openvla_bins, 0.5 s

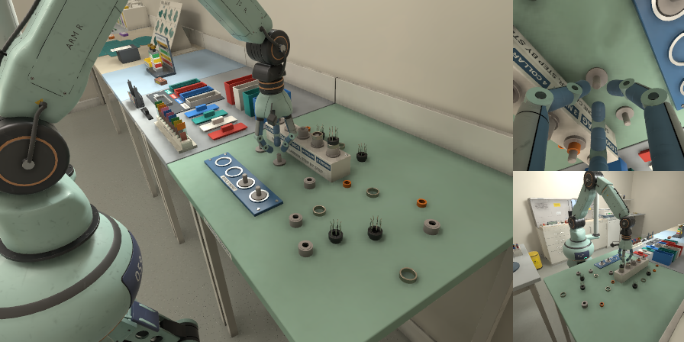R 53 -67 906, 11 83 55, -83 -23 52, 23, tips 0 -19 146, 17 10 147, -17 10 147. Base. Camera 497, -11 -83 -54

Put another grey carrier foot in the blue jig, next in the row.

134 148 142 127 118 120 42 128 128 128 128 128 128 128 128 128 128 128 128
